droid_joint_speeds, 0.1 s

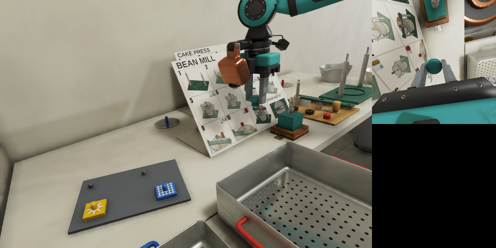R joints 27 -9 110 0 79 -58, 505 -226 148, 1 0 -100, -52 86 0, 36. Camera 712 349 343, 0 -92 -40, -99 5 -11

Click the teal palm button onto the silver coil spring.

[0.37, -0.26, 0.14, 0.00, 0.12, -0.37, 0.76]
